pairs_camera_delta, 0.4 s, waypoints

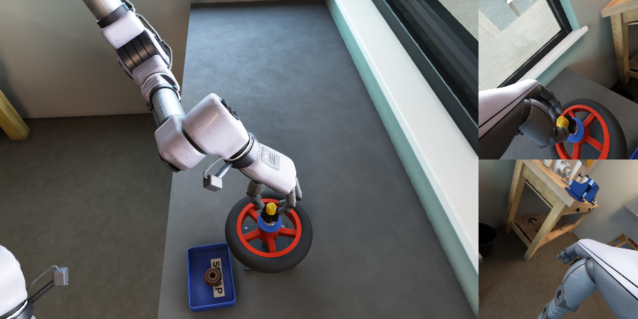R -313 366 552, 1 63 77, 34 73 -60, 96, tips 15 -12 123, 26 105 124, 5 106 125, -16 106 122, -40 102 103. L 63 90 623, 1 64 77, -99 -10 10, 26, tips 15 -27 124, 22 -68 125, 5 -67 125, -11 -40 65, -27 -37 59. Base. Camera 735, -1 -63 -77

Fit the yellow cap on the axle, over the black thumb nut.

R: position x=+0 y=+0 z=+0 | L: position x=+1 y=-8 z=-10 rotation rx=-0.1 ry=+0.4 rz=-0.3 grip=-7 thumb thumb_x=+1 thumb_y=-5 thumb_z=-1 index index_x=+0 index_y=+4 index_z=+0 middle middle_x=+0 middle_y=+3 middle_z=+0 ring ring_x=+0 ring_y=+0 ring_z=+1 little little_x=+0 little_y=-1 little_z=+0 | base forward=+0 left=+0 turn_left=+0.0
